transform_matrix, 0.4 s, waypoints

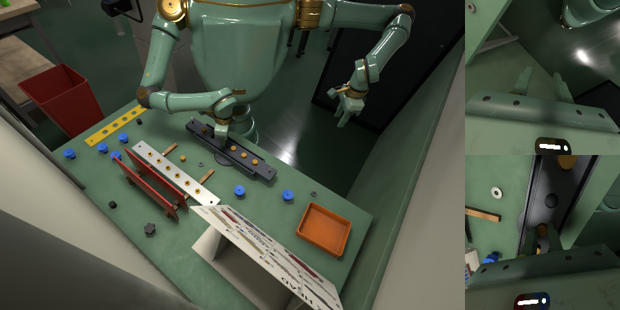R 354 -70 923, 1 -1 -100, -98 18 -1, 21. L 341 374 1030, 0 0 -100, -100 8 0, 42. Base. Camera 953 -66 1657, -58 3 -81, 3 100 2
right matrix: -0.176 -0.984 0.010 0.354 -0.984 0.176 -0.008 -0.070 0.006 -0.012 -1.000 0.923; gripper: 0.021
left matrix: -0.080 -0.997 0.004 0.341 -0.997 0.080 -0.003 0.374 0.002 -0.004 -1.000 1.030; gripper: 0.042
base: 0.000 0.000 0.000

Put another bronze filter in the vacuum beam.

right matrix: -0.175 -0.984 0.010 0.354 -0.984 0.175 -0.008 -0.071 0.006 -0.011 -1.000 0.922; gripper: 0.042
left matrix: -0.080 -0.997 0.004 0.341 -0.997 0.080 -0.002 0.374 0.002 -0.004 -1.000 1.030
